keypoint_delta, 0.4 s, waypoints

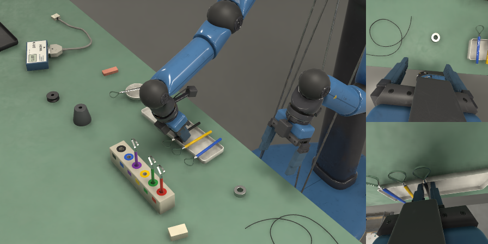R -6 1205 1234, 32 91 28, -67 1 74, 20. L 240 1131 1069, -33 92 -22, -56 0 83, 94. Camera 1227, 0 68 73, 100 0 0

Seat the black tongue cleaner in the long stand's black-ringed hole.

R500500500488500514514499485 L500500500
